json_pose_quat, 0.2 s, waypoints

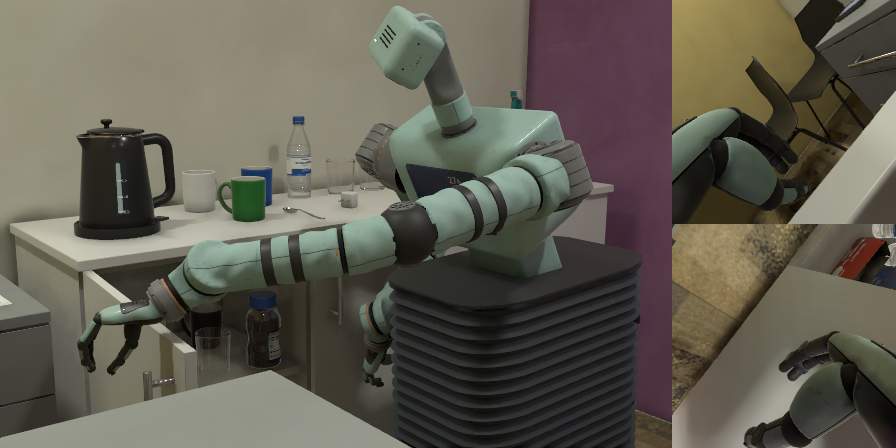R 46 -329 371, -83 -16 -54, 54 -49 -68, 59, tips 13 4 105, 17 75 105, 4 76 105. L 855 -2 669, 33 -15 -93, -89 29 -36, 16, tips 13 -25 105, 18 -54 105, 4 -53 105. Camera 1259 1123 1097, -58 -79 -19, -81 59 0
{"right": {"position": [0.046, -0.329, 0.371], "rotation": [0.176, -0.741, -0.471, 0.445], "gripper": 0.059, "thumb": [0.013, 0.004, 0.105], "index": [0.017, 0.075, 0.105], "middle": [0.004, 0.076, 0.105]}, "left": {"position": [0.855, -0.002, 0.669], "rotation": [0.090, -0.573, 0.798, -0.160], "gripper": 0.016, "thumb": [0.013, -0.025, 0.105], "index": [0.018, -0.054, 0.105], "middle": [0.004, -0.053, 0.105]}}

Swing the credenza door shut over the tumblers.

{"right": {"position": [0.047, -0.329, 0.371], "gripper": 0.060, "thumb": [0.013, 0.003, 0.105], "middle": [0.003, 0.076, 0.105]}, "left": {"position": [0.845, -0.001, 0.669], "rotation": [0.091, -0.563, 0.807, -0.157], "thumb": [0.012, -0.025, 0.105], "middle": [0.004, -0.054, 0.105]}}
